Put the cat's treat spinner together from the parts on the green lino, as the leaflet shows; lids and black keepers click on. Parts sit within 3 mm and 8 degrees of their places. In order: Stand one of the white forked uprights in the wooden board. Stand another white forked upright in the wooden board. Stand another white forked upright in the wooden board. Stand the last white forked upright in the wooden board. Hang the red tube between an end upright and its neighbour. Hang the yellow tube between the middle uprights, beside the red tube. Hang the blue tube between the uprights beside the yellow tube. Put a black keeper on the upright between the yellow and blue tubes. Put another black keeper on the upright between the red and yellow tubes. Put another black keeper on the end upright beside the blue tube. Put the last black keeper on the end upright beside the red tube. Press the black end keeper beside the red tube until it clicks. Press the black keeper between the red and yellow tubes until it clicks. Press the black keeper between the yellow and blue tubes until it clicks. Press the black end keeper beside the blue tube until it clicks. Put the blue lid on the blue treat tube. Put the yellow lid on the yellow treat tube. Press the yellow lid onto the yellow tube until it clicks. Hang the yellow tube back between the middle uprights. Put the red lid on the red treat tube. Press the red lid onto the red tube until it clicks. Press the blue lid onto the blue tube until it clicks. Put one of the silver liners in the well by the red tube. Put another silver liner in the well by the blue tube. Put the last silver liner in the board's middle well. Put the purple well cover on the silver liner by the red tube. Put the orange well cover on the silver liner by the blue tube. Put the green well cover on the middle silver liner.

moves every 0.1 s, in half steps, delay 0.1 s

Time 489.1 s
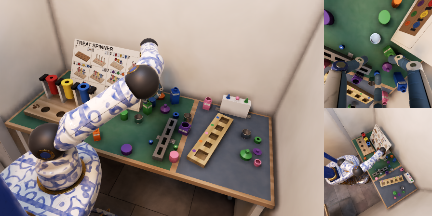C541 R504678464500600500533500594054t500465647i530517647m469518647e501600384

B500440499
B500439499
B500440499
B500441500
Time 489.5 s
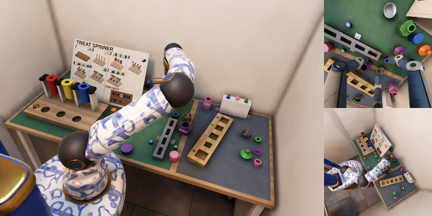C541 R528678456500600500533500594054t500465647i530517647m469518647e525600376

B500442500
B500444499
B500447499
B501450499
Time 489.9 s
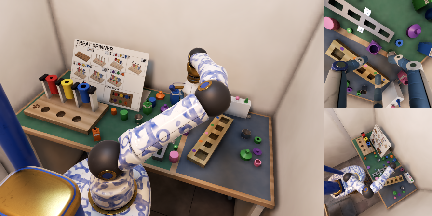C541 R550678448500600500534500594054t500465647i530517647m469518647e547600369

B501454500
B500458500
B500463500
B500469499
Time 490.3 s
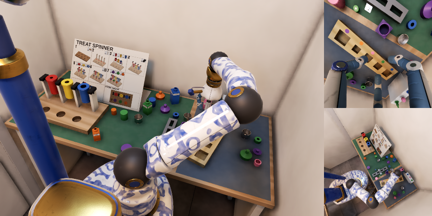C541 R567678443500600500534500594054t500465647i530517647m469518647e564600363

B500474499
B500480500
B500486500
B500493500
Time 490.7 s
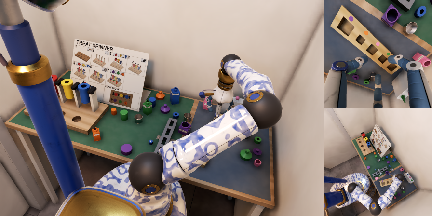C541 R575678440500600500534500594054t500465647i530517647m469518647e571600361

hold
hold
hold
hold
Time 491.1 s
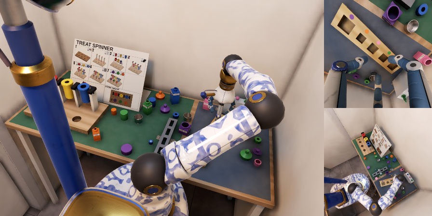C541 R576678440500600500534500594054t500465647i530517647m469518647e573600360

hold
hold
hold
R520504500
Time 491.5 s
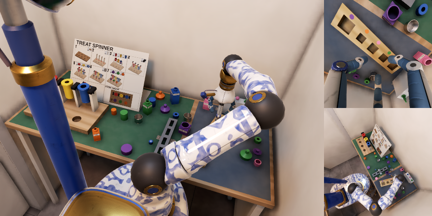C541 R576678440500600500534500594054t500465647i530517647m469518647e573600360

R543510501
R567518500
R583524500
R598528501
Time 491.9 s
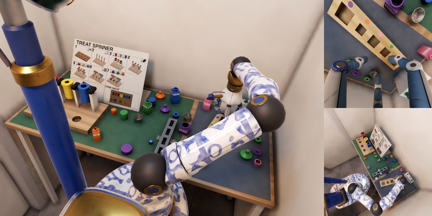C541 R589682440499600500534500594054t500465647i530517647m469518647e576605361

R606528502500498498500
R606528502
R597528499
R575530501502500498500
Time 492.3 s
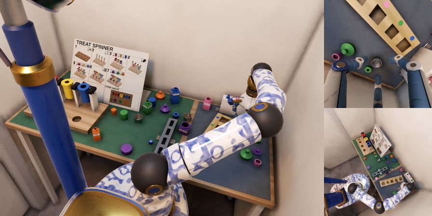C541 R607687440499600500533501594054t500465647i530517647m469518647e578613364

R551532501
R525522502
R508510501
hold
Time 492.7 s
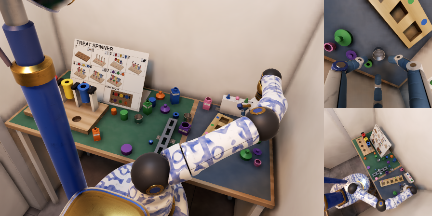C541 R616692440500600500533500594054t500465647i530517647m469518647e580620368

hold
hold
hold
hold
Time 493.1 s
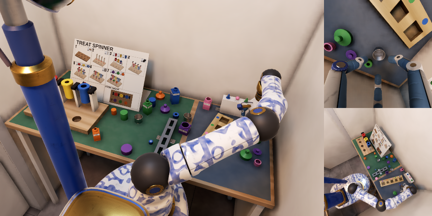C541 R616693440500600500533500594054t500465647i530517647m469518647e580620368

hold
hold
hold
hold
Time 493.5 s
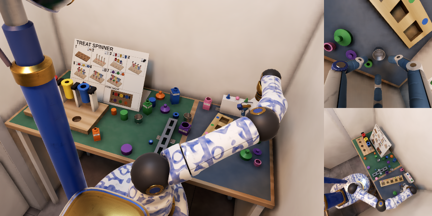C541 R616692440500600500533500594054t500465647i530517647m469518647e580620368

hold
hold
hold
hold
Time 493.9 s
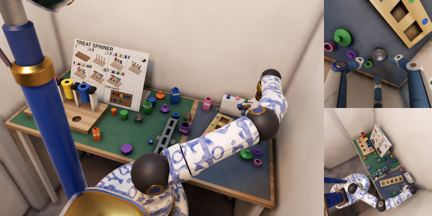C541 R616692440500600500533500594054t500465647i530517647m469518647e580620368

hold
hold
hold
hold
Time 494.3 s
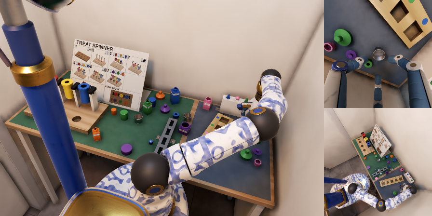C541 R616693440500600500533500594054t500465647i530517647m469518647e580620368

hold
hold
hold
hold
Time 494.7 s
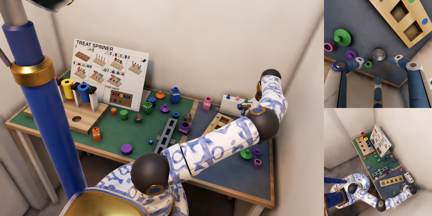C541 R616693440500600500533500594054t500465647i530517647m469518647e580620368

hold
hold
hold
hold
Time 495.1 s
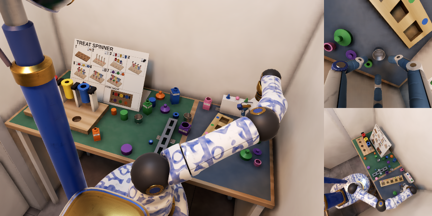C541 R616692440500600500533500594054t500465647i530517647m469518647e580620368

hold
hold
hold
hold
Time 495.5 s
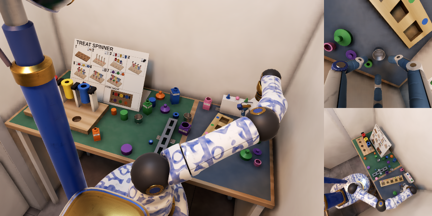C541 R616692440500600500533500594054t500465647i530517647m469518647e580620368

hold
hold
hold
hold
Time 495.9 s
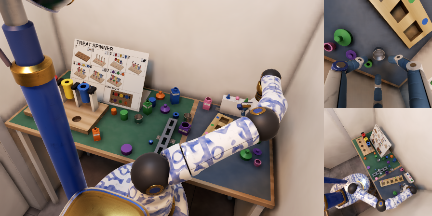C541 R616693440500600500533500594054t500465647i530517647m469518647e580620368

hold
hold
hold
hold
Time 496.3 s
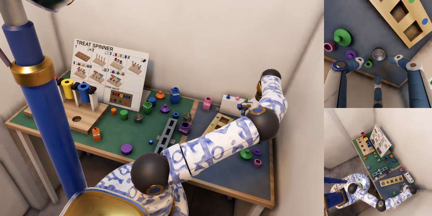C541 R616693440500600500533500594054t500465647i530517647m469518647e580620368

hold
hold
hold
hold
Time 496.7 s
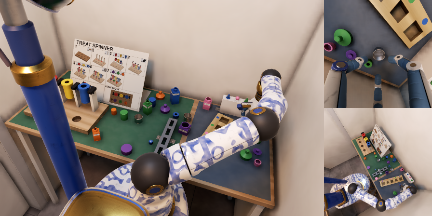C541 R616693440500600500533500594054t500465647i530517647m469518647e580620368

R496518501500498500500
R492538501
R494550501500498500500
R496550501500498500500
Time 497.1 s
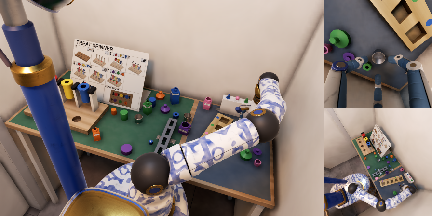C541 R615698440500600500532500595054t500465647i530517647m469518647e580621368

R498542502
R498530502
R500514500
R500504498
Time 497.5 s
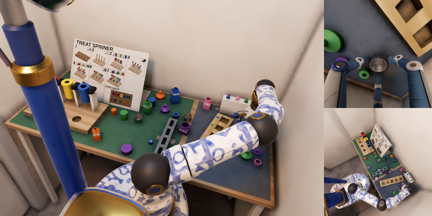C541 R615706440500600500531500595054t500465647i530517647m469518647e581625368

hold
hold
hold
hold
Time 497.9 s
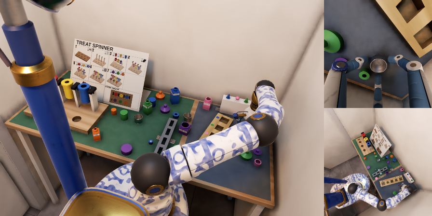C541 R615706440500600500531500595054t500465647i530517647m469518647e582626368

Rt500505500i495498500m504497500
Rt500511500i490495500m509495500
Rt500503499i496498499m503498499
Rt500506498i492495497m508495497
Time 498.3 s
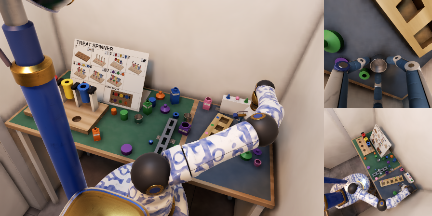C541 R615706440500600500531500595042t500472647i525515647m474515647e582626368

R500500500t500503500i497498500m503498500
Ri497498501
Rt500499500i499500500m501500500
Rt500502498i494497497m506497497
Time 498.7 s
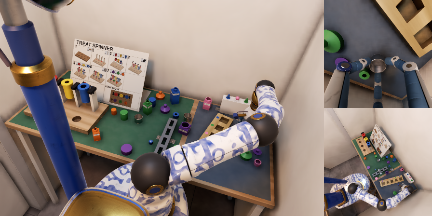C541 R615705440500600500531500595038t500473647i523513647m476514647e582626368

Rt500505497i491495495m509495495
Rm508496496
Rt500506498i492496497
hold
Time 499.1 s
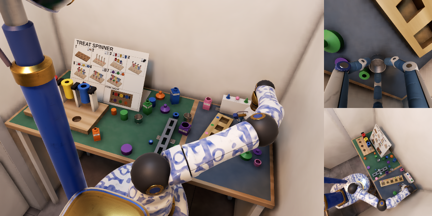C541 R615706440500600500531500595036t500473646i522512646m477513645e582626368

hold
Rm507497498
hold
hold
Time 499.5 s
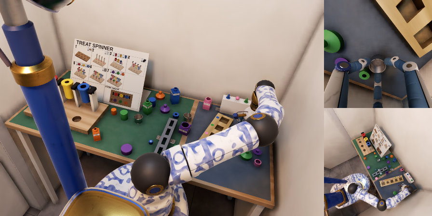C541 R615706440500600500531500595036t500473646i522512646m477513645e582626368

hold
hold
hold
hold
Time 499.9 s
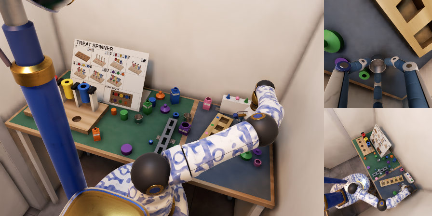C541 R615706440500600500531500595036t500473646i522512646m477513646e582626368

hold
hold
hold
hold
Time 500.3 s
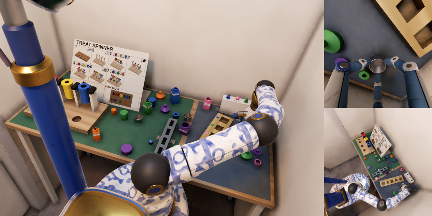C541 R615706440500600500531500595036t500473646i522512646m477513646e582626368

R498482500
R487462498500502500500
R457450495500506500500
R423450491500510500500
